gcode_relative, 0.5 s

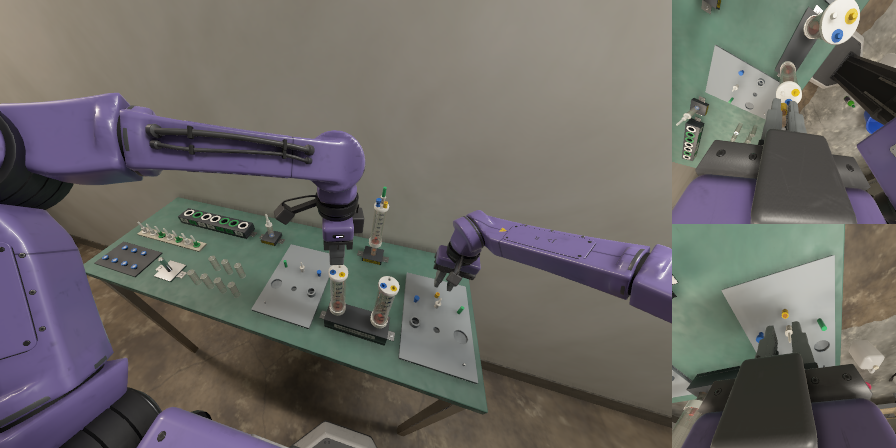R 550 -186 87, 0 0 -100, -12 -99 0, 23. L 415 94 283, 1 0 -100, -95 -30 -1, 11. Base. Camera 130 21 644, 71 19 -68, 25 -97 0

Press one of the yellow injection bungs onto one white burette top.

T1 G91 G1 X0.4 Y-0.3 Z-19.7 A0.0 B0.3 C-0.4 S23.3
T2 G91 G1 X-4.6 Y-6.8 Z-10.9 A0.0 B0.0 C0.0 S0.0
